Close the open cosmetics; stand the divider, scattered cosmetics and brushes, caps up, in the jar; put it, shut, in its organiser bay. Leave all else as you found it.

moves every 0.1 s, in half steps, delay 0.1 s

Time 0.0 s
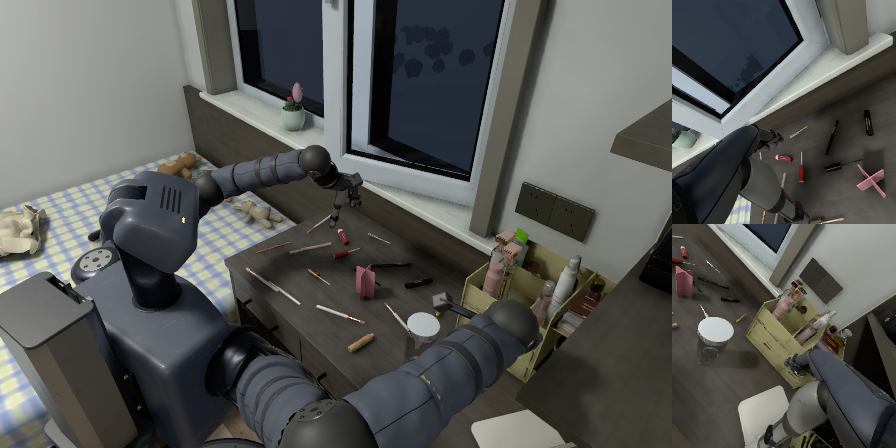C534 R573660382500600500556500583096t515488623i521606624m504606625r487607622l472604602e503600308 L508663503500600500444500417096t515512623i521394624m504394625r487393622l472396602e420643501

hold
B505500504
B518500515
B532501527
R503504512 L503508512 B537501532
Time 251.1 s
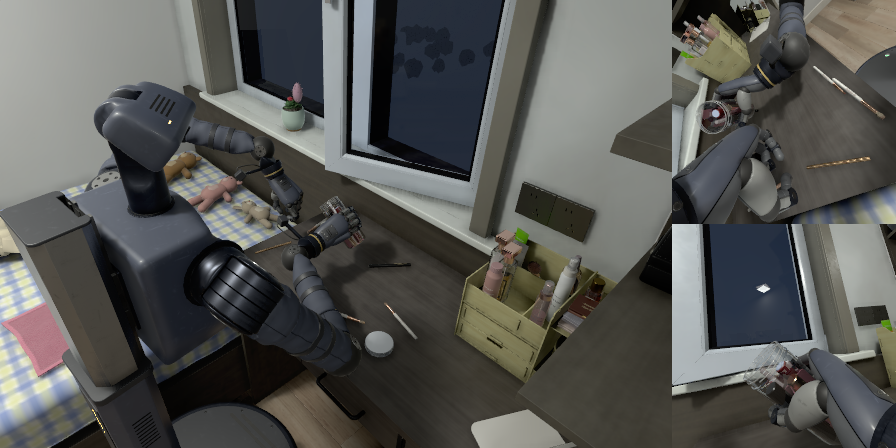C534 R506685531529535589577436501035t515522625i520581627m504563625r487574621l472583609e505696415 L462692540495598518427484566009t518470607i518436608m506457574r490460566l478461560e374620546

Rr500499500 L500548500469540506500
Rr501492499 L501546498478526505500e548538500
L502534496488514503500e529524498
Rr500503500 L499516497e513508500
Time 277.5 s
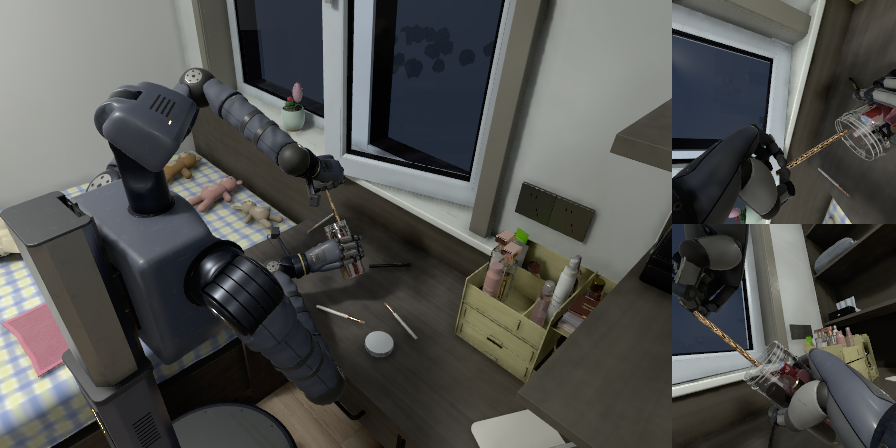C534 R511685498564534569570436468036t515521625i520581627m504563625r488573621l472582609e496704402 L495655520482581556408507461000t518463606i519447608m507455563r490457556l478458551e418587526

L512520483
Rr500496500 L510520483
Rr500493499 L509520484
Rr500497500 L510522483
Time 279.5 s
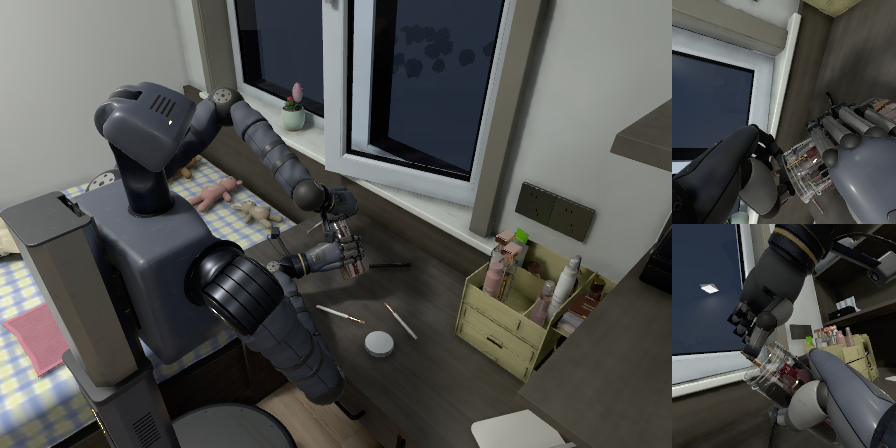C534 R511685498564534569570436468035t515522625i520581627m504563625r488577621l472582609e496704402 L503671508482581556408507461000t518463606i519447608m507455563r490457556l478458551e435596519

Rr500495499l501492501
Rr500497500 Lt499496498i501506496
Rr500503500 Lt500498499i501502498
Lt500501500i500499500
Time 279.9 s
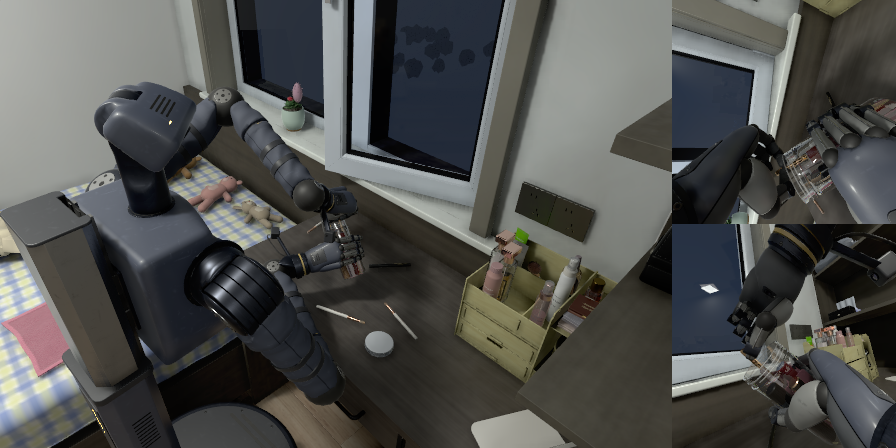C534 R511685498564534569570436468036t515521625i520581627m504563625r488575621l472582609e496704402 L503671508482581556408507461000t518463606i519447608m507455563r490457556l478458551e435596519

Lt501502500i500498500
Rr500496500 Lt500504500i499497500
Rr500493499 Lt500504500i499495500m500500501
Rr500497500 Li499493500m500501505r500501502l500501501
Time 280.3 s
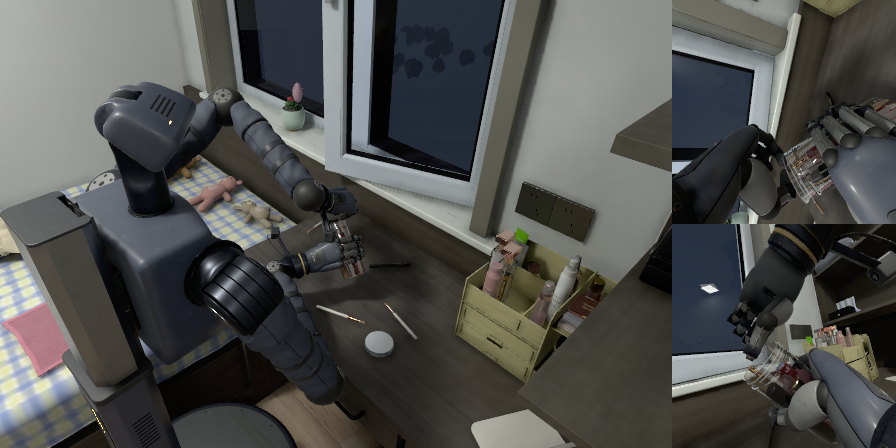C534 R511685498564534569570436468036t515521625i520581627m504563625r488576621l472582609e496704402 L503671508482581556408507461001t519466606i519445608m507455563r490457556l478458551e435596519

Rr500504501 Lt499501500m500502507r500502506l501502505
Ri501489500r500507501 Lm500501507r500502504l500502504
Ri501490500r500504500l500493501 Lm500500506r500502506l501501506
Rr500499499 L499498502t500503500i500497500m500500502r500501505
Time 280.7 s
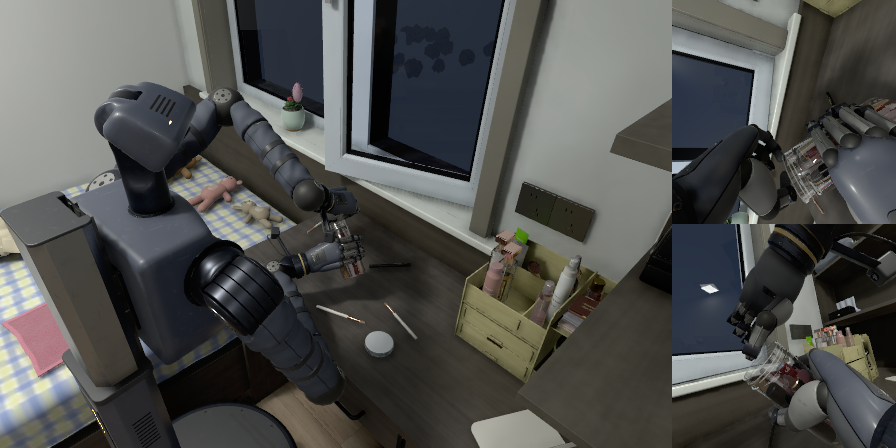C534 R511685498564534569570436468036t515521625i520581627m504563625r488579622l472582609e496704402 L503671508482581556408507461005t518468606i518438608m507457571r490459561l478460555e435596519

Rr500492499 L494486513m499500502l501500504e488486503
L488476527501496498500r500500502l500500502e475480511
R498498499r500502501 L490482546495478491500r500500501e479494517
Ri500490500r500507501l501492500 L496496562490458484500m500500501e490514517
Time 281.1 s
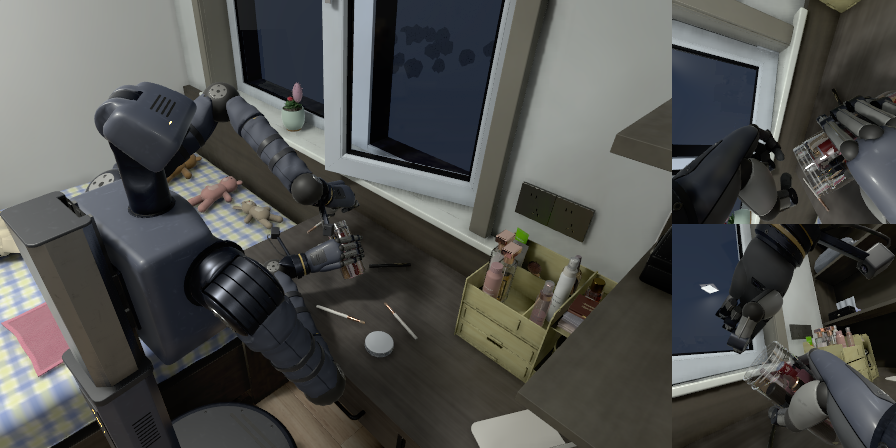C534 R511685498564534569570436468036t515521625i520581627m504563625r487573621l472582609e496704402 L502667512482581556410508458009t518471606i518436608m506457573r490460565l479461559e432593520

L499512565489444480500e503528512
L498524563488436479500e511536509
Rr500493499l501496501 L494528557488434477500e511538509
L489532554490434478500e511540509
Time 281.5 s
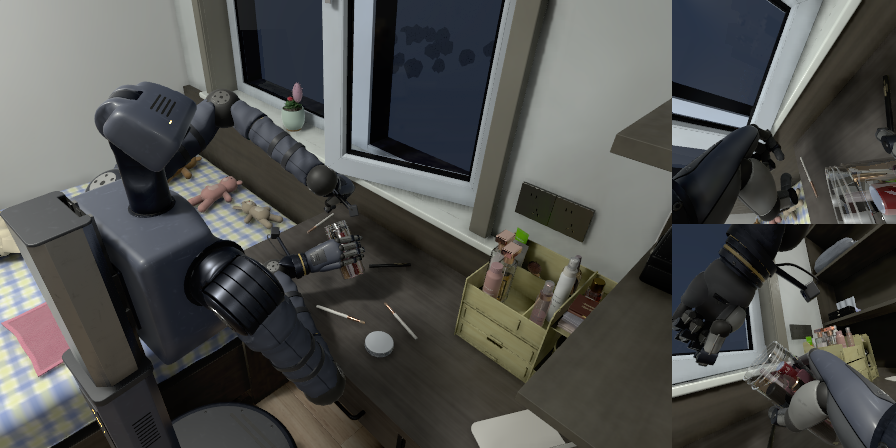C534 R511685498564535569570436468036t515521625i520581627m504563625r487578622l472582609e496704402 L501672527474590535444515419009t518471606i518435608m506457574r490460566l478461559e432601524

Rr500497499 L484534554493434477500e508542510
Rr500505500l500492501 L481536555493434477500e503542512
L478538554493434477500e500542513
L473540554496434476500e495540515
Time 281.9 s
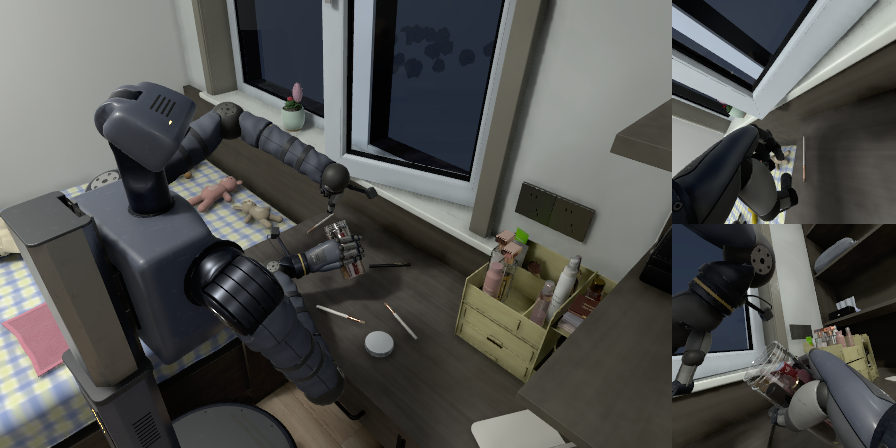C534 R511685498564535569570436468036t514521625i520581627m504563625r487577621l472582609e496704402 L498679537476595518487515402009t518471606i518435608m506457574r490460566l478461559e433608526

Rr500495500 L472540553497436477500
Rr500493499 L470542552498436475500
Rr500497500 L467546553499436473500
Rr500505501 L463548553501436474500
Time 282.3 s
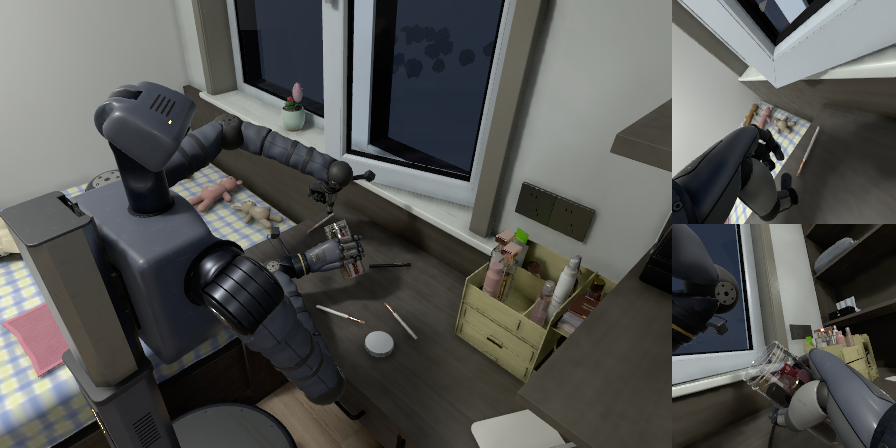C534 R511685498564534569570436468036t514521625i520581627m504563625r487573621l472582609e496704402 L491690550491599506544509411009t518471606i518435608m506457574r490460566l478461559e430620531

Rt500532492r500507501l501492501 L462550551503438475500e481538518
Rr500504500l501493501 L464552545504442477500e481532513
Rr500497499 L474550534505460485500
Rr500492499 L481544522504478491500
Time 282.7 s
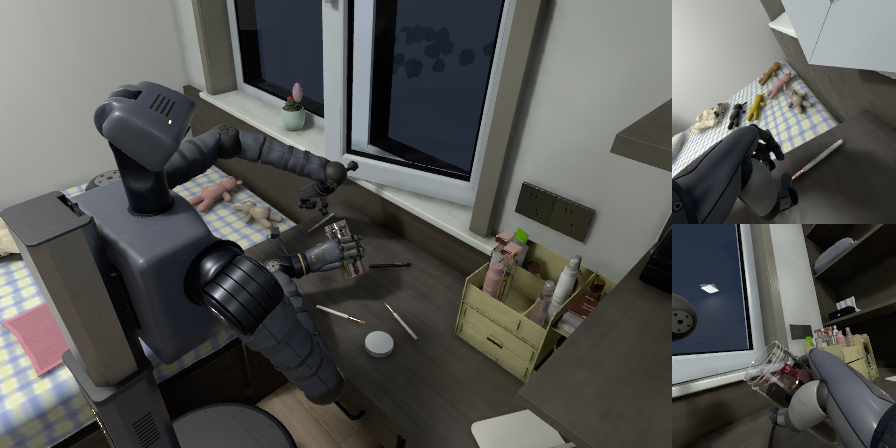C534 R511685498564535569570436468035t515522625i520581627m504563625r487579621l472582609e496704402 L484700559504600507576501435009t518471606i518435608m506457574r490460566l478461559e427626534

L491524511
Rr500504501 L497506503501498498500
Rr500508501l501492501
Rt499531493r500505500l501493501 L501500498
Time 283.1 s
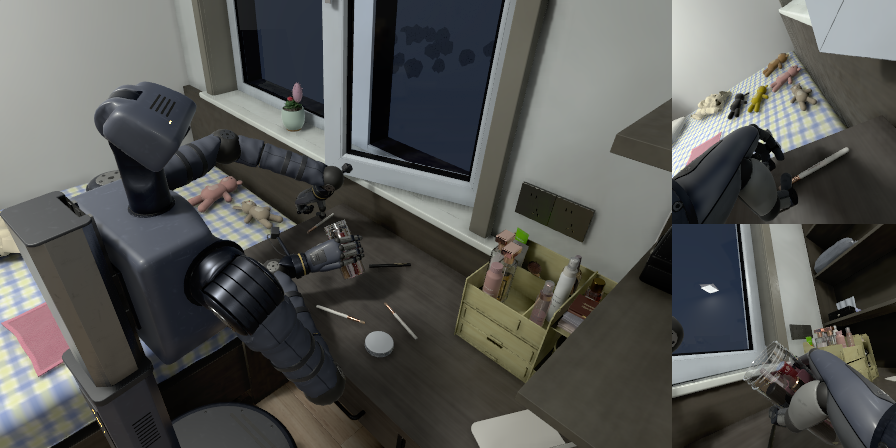C534 R511685498564534569570436468035t515522625i520581627m504563625r487576621l472582609e496704402 L483705562507599509580500440009t518471606i518435608m506457574r490460566l478461559e425630534

Rr500497499
Rr501492499
hold
Rr500504501
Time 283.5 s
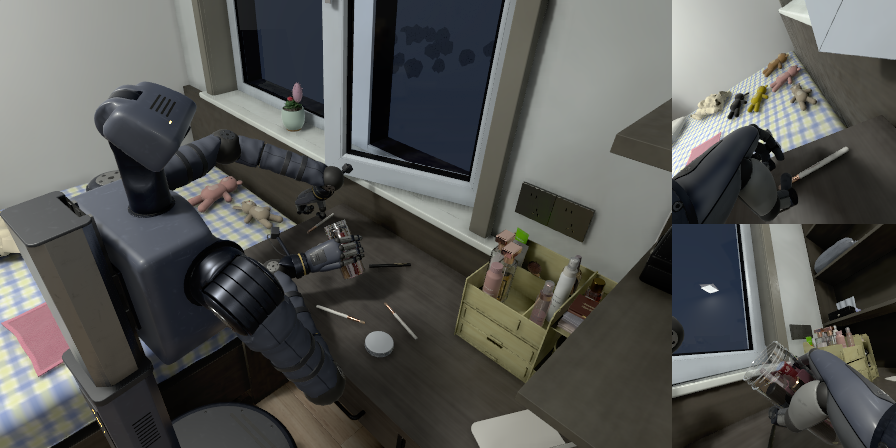C534 R511685498564534569570436468036t514521625i520581627m504563625r488573621l472582609e496704402 L483705562507599509580500440009t518471606i518435608m506457574r490460566l478461559e425630534

Rt500532492r499508501
Rr499505500
Rr500497499 L500502500
Rr501492499 L502520501
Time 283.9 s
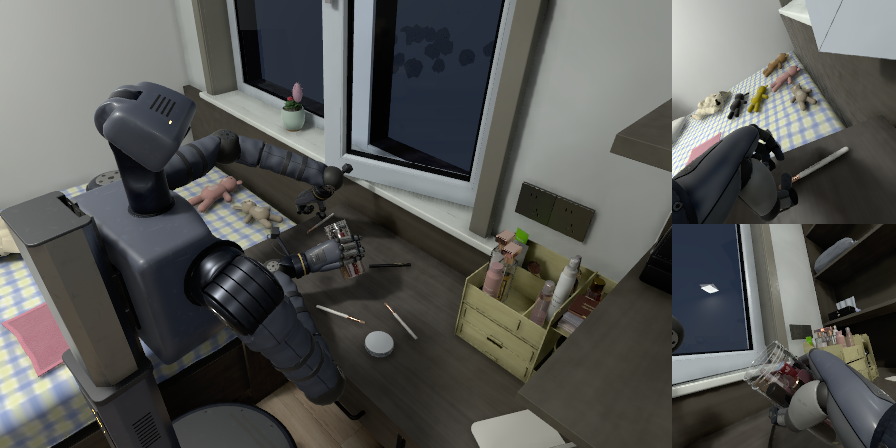C534 R511685498564534569570436468035t515522625i520581627m504563625r487579621l472582609e496704402 L483705561507599509580500440009t518471606i518435608m506457574r490460566l478461559e425630534

L504540500
Rt499531493r500504501 L504548500500502500500
Rr499508501 L502546501
Rr499505501 L500538500
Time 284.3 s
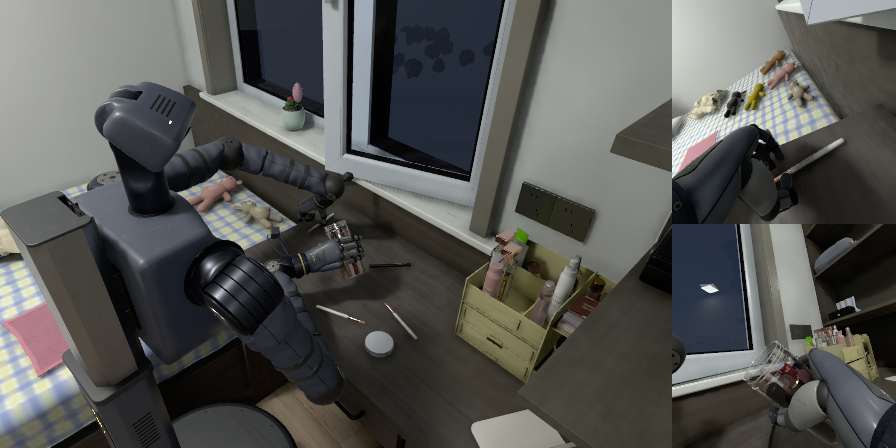C534 R511685498564535569570436468035t515522625i520581627m504563625r488576621l472582609e496704402 L484713562507599508579500439009t518471606i518435608m506457574r490460566l478461559e427635533

Rr500496499 L501528498
Rr501492499 L501516498
Rr500496499 L500504500
Rr500504501 Lt500497500i500503500
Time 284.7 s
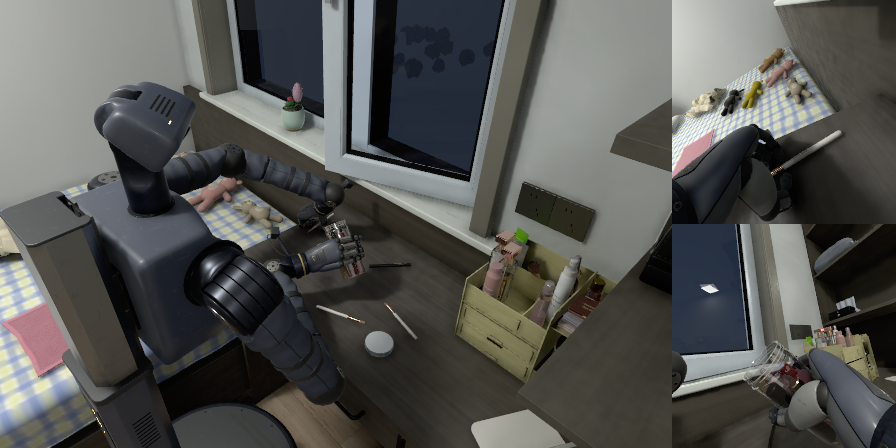C534 R511685498564534569570436468036t514521625i520581627m504563625r488573621l472582609e496704402 L484718562507599509579500439009t518471606i518435607m506457574r490460566l478461559e428639532

Lt500496500i500504500
Li500504501
Rr500499500 Lt500497501i501504501
Rr500496499 Li501504501
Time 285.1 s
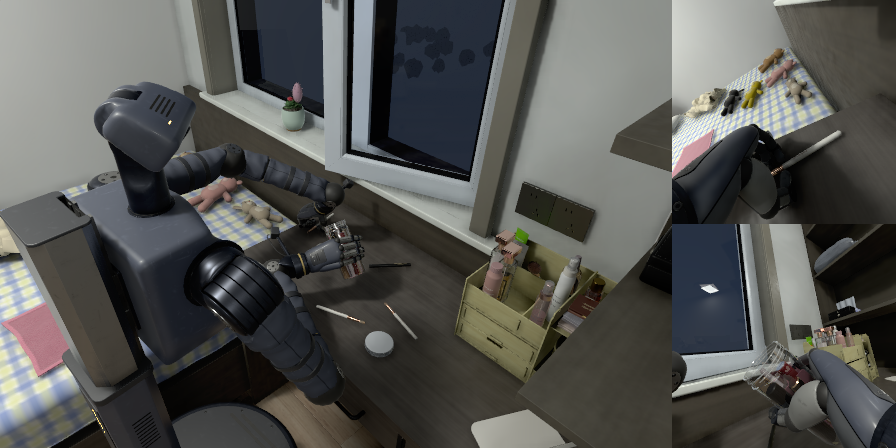C534 R511685498564534569570436468036t514521625i520581627m504563625r488578622l472582609e496704402 L484718562507599509579500439004t518467606i518439608m506457574r490460566l478461559e428639532

Lt499498500i500505500
Rr500502500 Lt500498500i500505500
Lt500497500i500505500
Li500502500
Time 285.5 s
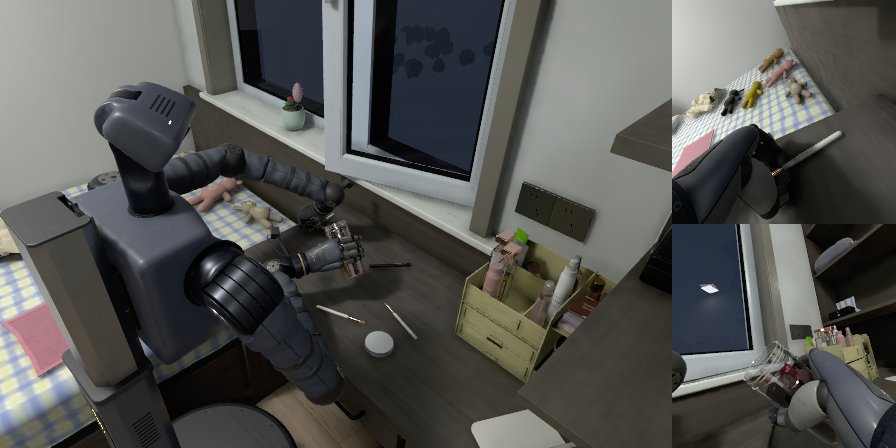C534 R511685498564534569570436468036t514521625i520581627m504563625r488576621l472582609e496704402 L484718562507599509579500439000t517465606i519444608m506457574r490460566l478461559e428639532

Rr500498500 Lt500500499i500501499
Rr500495499 Lt501497497i501504497m500500497r500500498l500500498
Rr500497500 Lt501495496i501506496r500500497l501500497
Rr500503500 Lt501495497i501505497m500500497r500500497
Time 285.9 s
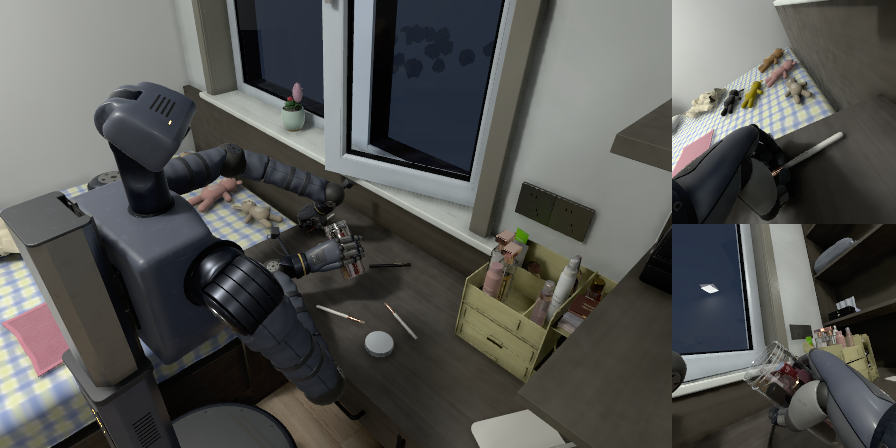C534 R511685498564534569570436468036t514521625i520581627m504563625r488574621l472582609e496704402 L484718562507599508579500439000t518464605i519446607m506457572r490460565l478461558e428639532

Lt500494498i501506498m500500497r500500497l501499497
Lm500500497r500500497
Rt500532492r500497500 Lm500500497r500500497l500500498
Rr500494499 Lm500500497r500500497l500500498
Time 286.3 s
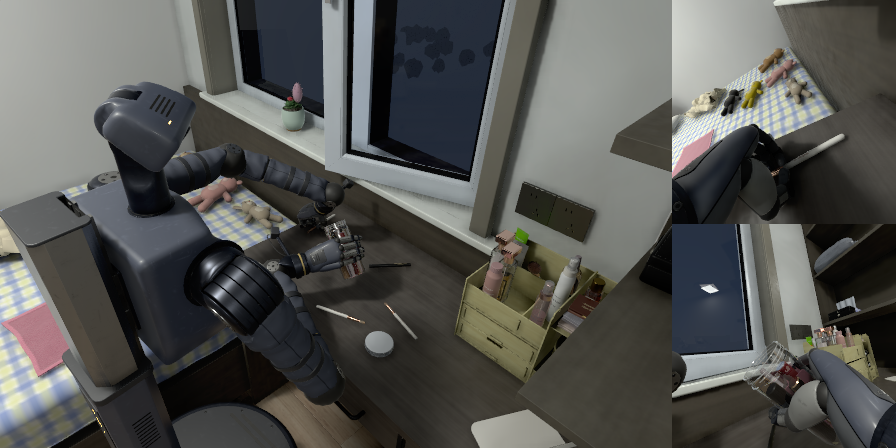C534 R511685498564534569570436468036t514521625i520581627m504563625r488578621l472582609e496704402 L484718562507599509579500439000t518463605i519446607m506457569r490460561l479460555e428639532

R499500502r500497500 L500500500
R494500508500496500500r500504500 L500490500m500500497r500499498l500499498
R486498516500492500500e506496507 L500478500
R478498525499484502500e509494509 L500460500
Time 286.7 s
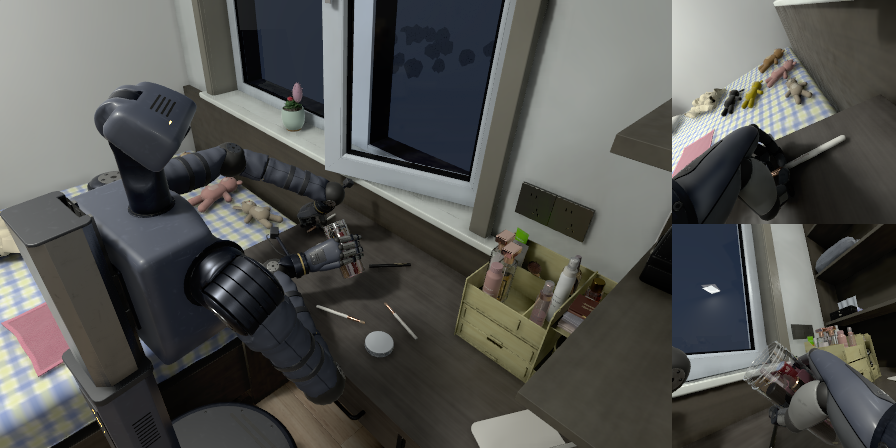C534 R510685499562534570570436469035t515522625i520581627m504563625r488577621l472582609e496704402 L484717562507599508579500439000t517463606i519446608m506457565r490459558l479459553e428639532

R472498533499476502500r500495500 L499446497499502502500m500499498r499499499l500499499
R466500542500468500500r500493499 L495420487497516507500e483440514
R461500548500464500500r500497500 L490398474494534513500e472422518
R462498544500466500500t499531493r500505501 L484388462494552519500m500499499r500499499l500500499e464414517
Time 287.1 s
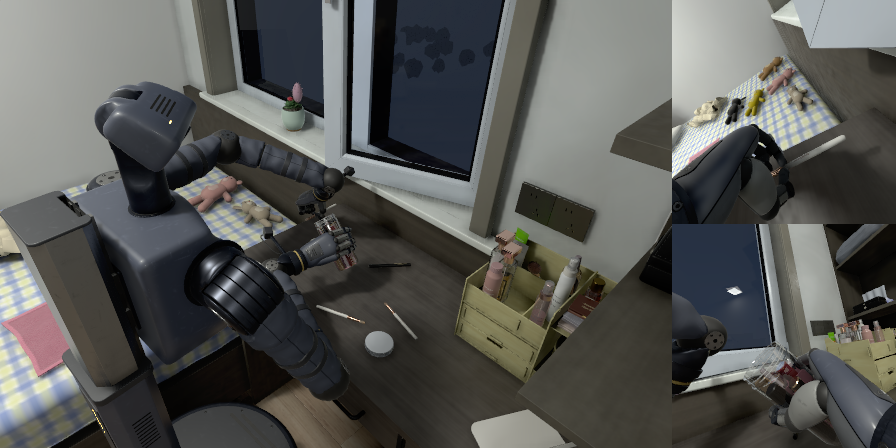C534 R502685510544535583576436486035t515522625i520581627m504563625r488573621l472582609e500702404 L483699559503600506570502429000t517463606i519446608m506456563r490458557l478458551e424625535

R467498538500470500500r500507501 L479390455493564525500
R473498530498478499500r500504500 L476396452493568530500
R481498522500486500500r500496499 L475400449498568530500
R490500513r500492499 L472406446499566530500e465424495
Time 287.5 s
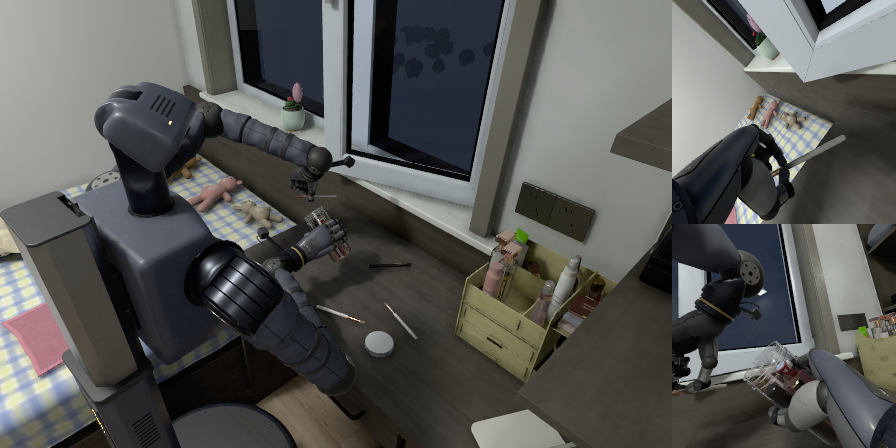C534 R496685516530535589577436499036t514521625i520581627m504563625r488579621l472582609e502701406 L478679549487599504532508406000t517463606i519446608m506455562r490458556l478458551e417612537

R497498503500498500500 L471410443501566531500e468414483
Rr500504501 L469416442504566530500e468408474
Rt500532492r500508501 L468422439508566530500e463420475
Rr500505500 L469430438511566529500e466438478
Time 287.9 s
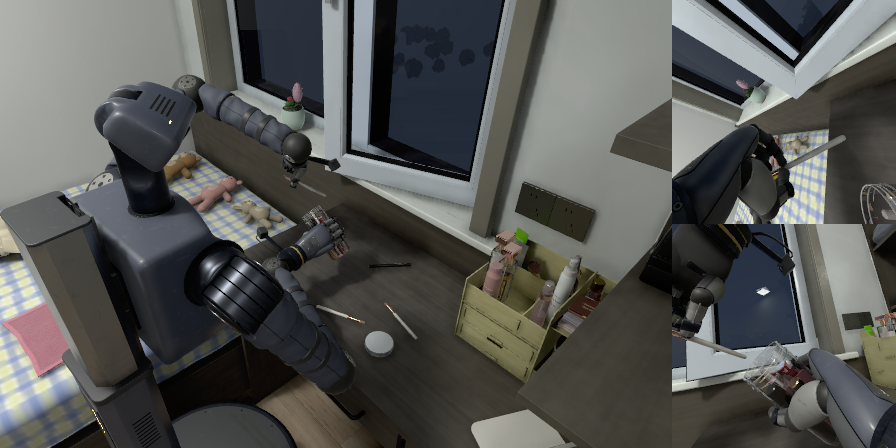C534 R495685517529535589577436500036t514521625i520581627m504563625r488576621l472582609e502700406 L470659538470594519479513403000t517463606i519446608m506455562r490458556l478458551e409593534

Rr500498500l500493501 L474444437512562527500e470452480
Rr500492499 L489470447511546520500e493470481
R500500500 L505496456507528514500e516486485
Rt499531493r500503500 L510506474501514507500
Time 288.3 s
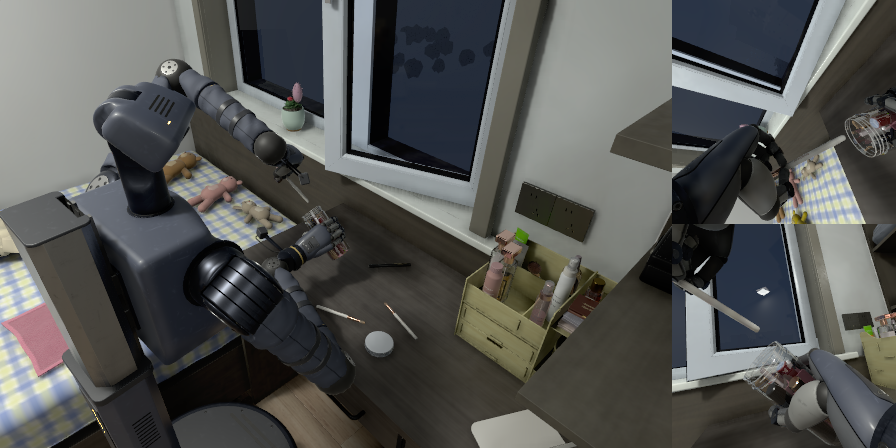C534 R495685517529535589577436500035t515522625i520581627m504563625r488573621l472582609e502700406 L466649525466585541439513422000t517463606i519446608m506455562r490458556l478458551e405582529

Rr500508501
Rr500505501
Rr500498500
Rr500492499
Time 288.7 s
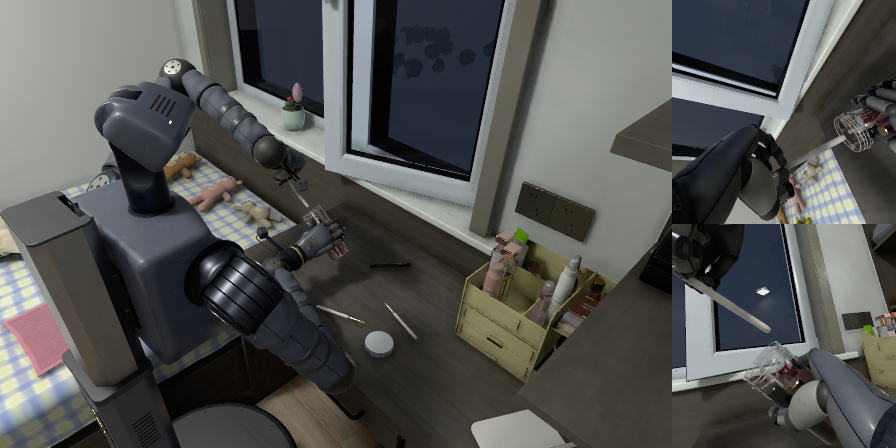C534 R495685518529535589577436500036t515521625i520581627m504563625r488579622l472582609e502700406 L467650524466585541437512423000t517463606i519446608m506455562r490458556l478458551e406582528

Rr500496499
Rr500503500
hold
hold
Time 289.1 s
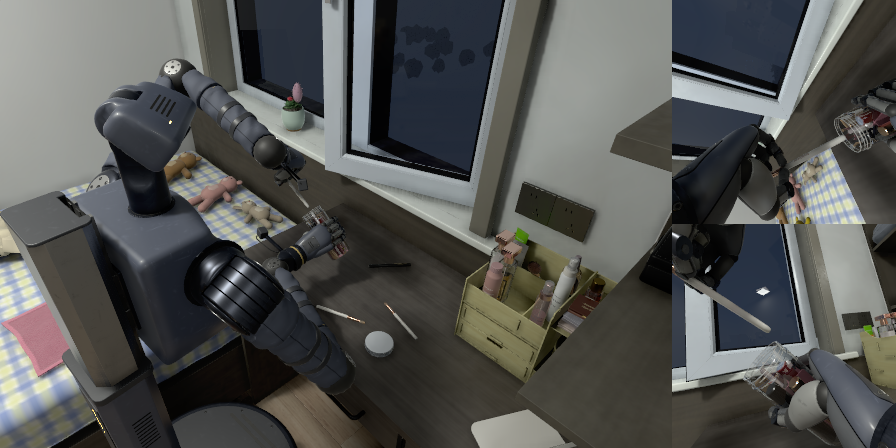C534 R495685518529535589577436500036t514521625i520581627m504563625r488577621l472582609e502700406 L467650524466585541437512423000t517463606i519446608m506455562r490458556l478458551e406582528

Rr500499500l501493500 L501500498507498503500e517490486
Rr500495499 L502500496512494508500e530480472
L505500494513494510500e537476462
Rr500503500l501495501 L505502494513494510500e537482466
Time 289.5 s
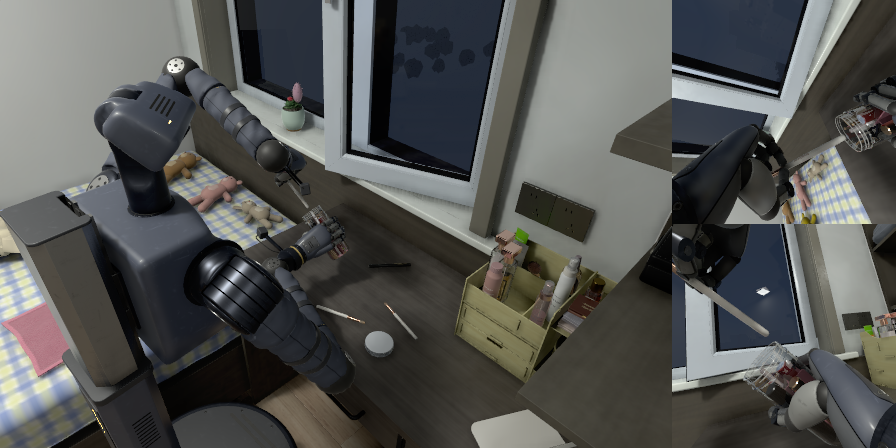C534 R495685518529535589577436500036t514521625i520581627m504563625r488575621l472582609e502700406 L467650523462581545439514422000t517463606i519446608m506455562r490458556l478458551e409580525

L502504495514494508500
L503506497510496507500
Rr500496500l500492501 L506508496
Rr500493499 L508510493
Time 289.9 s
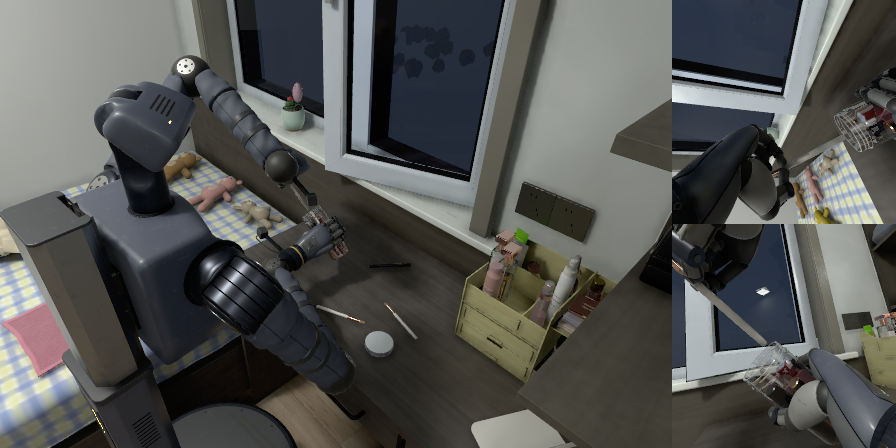C534 R495685518529535589577436500036t514521625i520581627m504563625r488577621l472582609e502700406 L468651523455574550441517421000t517463606i519446608m506455562r490458556l478458551e418578519

Rr500496500 L510512492t501495498i501506496r500499500
Rr500504501 L511514490
Rt500532492r500507501 L513516491
Rr500504500 L516518490
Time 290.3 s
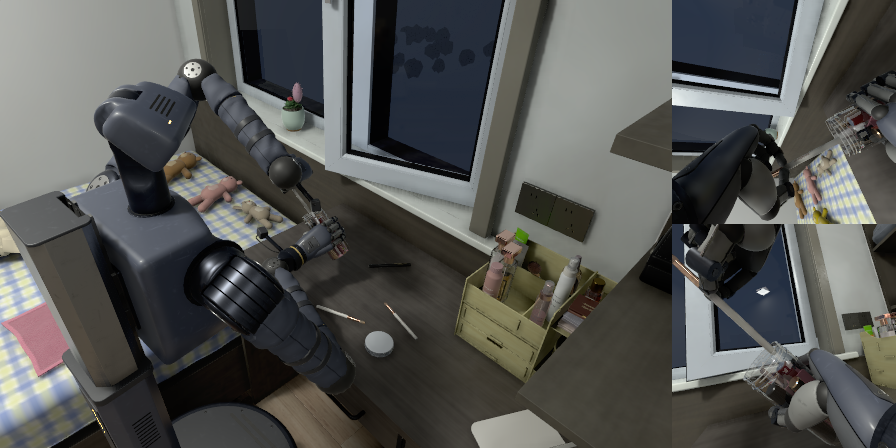C534 R495685518529535589577436500036t514521625i520581627m504563625r487576622l472582609e502700406 L470653521455574550441517421000t518464606i519446607m506455562r490457556l478458551e421580519

Rr500498500 L516520490
Rr500492499 L518522490
Rt499531493r500495499 L518522489
Rr500503500 L517522488
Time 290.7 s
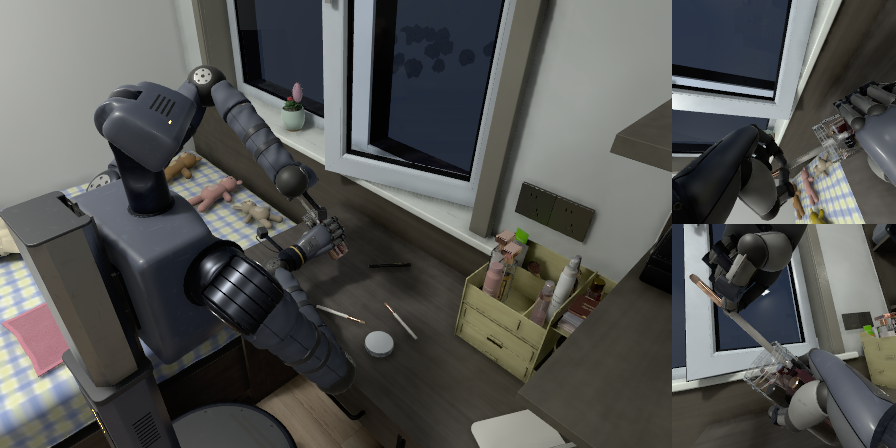C534 R495685518529535589577436500035t515522625i520581627m504563625r487573621l472582609e502700406 L474658519455574550441517421000t518464606i519446607m506455562r490457556l478458551e426583517

Rr500507501 L514520489
Rr500504501 L514518489
Rr500498500l501493500 L516522490
Rr500493499 L518524489
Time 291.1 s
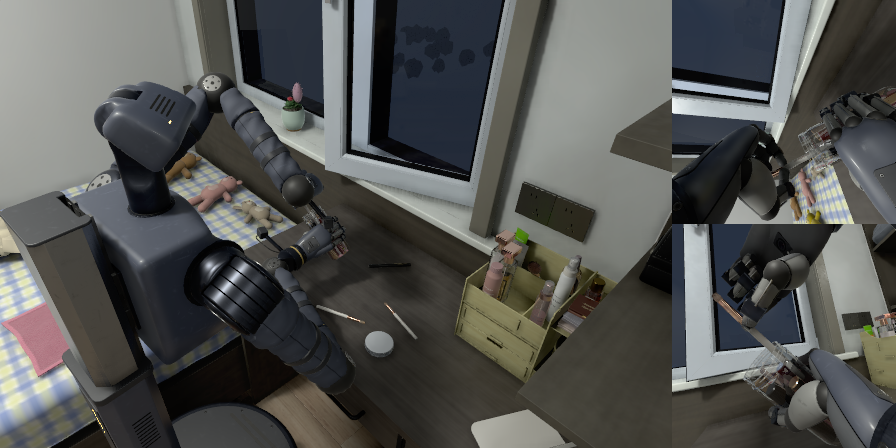C534 R495685518529535589577436500036t514521625i520581627m504563625r487578622l472582609e502700406 L478663516455574550441517421000t518464606i519446607m506455562r490457556l478458551e431586516

Rr500497499l501494501 L518522489e524526496
Rr500503500l501496501 L516520490e520534505
L510512493e511526505
Rl501492501 Le504510502
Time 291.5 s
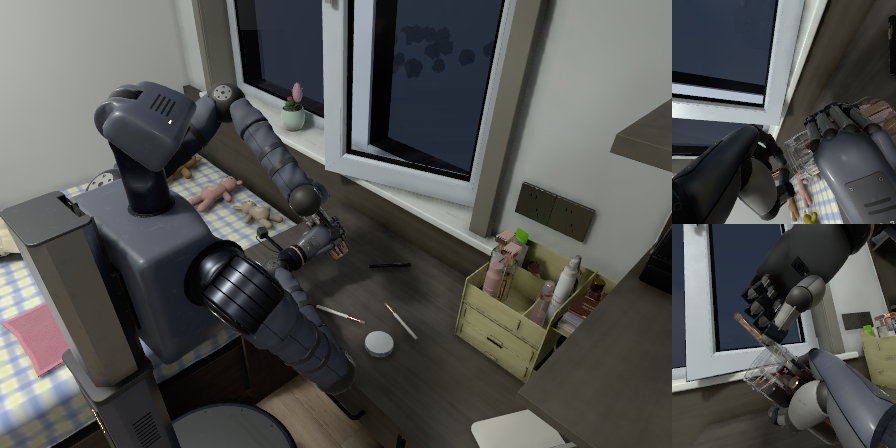C534 R495685517529535589577436500036t514521625i520581627m504563625r487576621l472583609e502700406 L481667514455574550441517421000t518464606i519446607m506455562r490457556l478458551e436592515

Rr500498500
Rr500495499
Rr500497500 L500500500
Rr500503501
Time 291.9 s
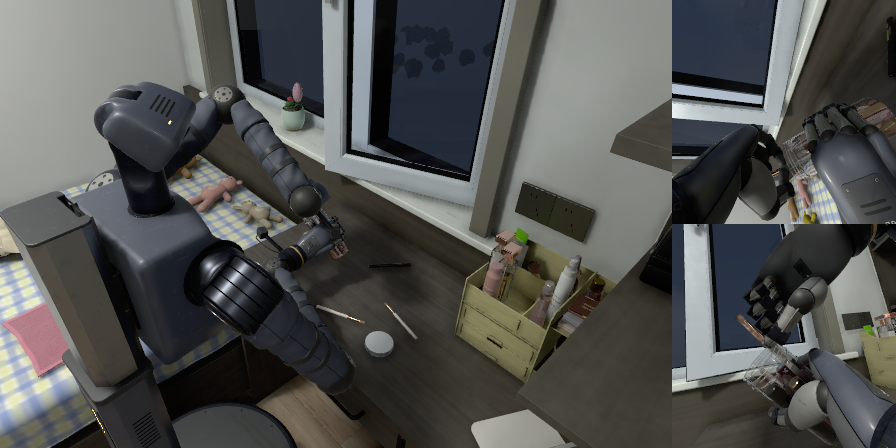C534 R495685517529535589577436500036t514521625i520581627m504563625r487574621l472582609e502700406 L481667514455574550441517421000t518464606i519446607m506455562r490457556l478458551e436593515

hold
hold
Lt501497499i501503498
Rt500532492r500497499 Lt500499500i500501500
Lt500502500i500498500
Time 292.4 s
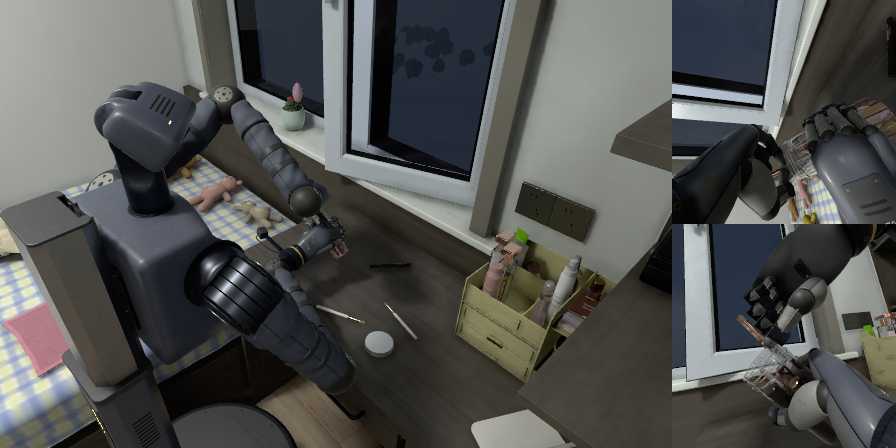C534 R495685517529535589577436500036t514521625i520581627m504563625r487578622l472582609e502700406 L482667514455574550441517421000t518464606i519446608m506455562r490457556l478458551e436593515

Rr500499500l500493501 Lt500503500i500497500
Rr500503500 Lt500504500i500496500
Li499493500m500501505r500500503l500501501
Lm500501506r500502506l501502505
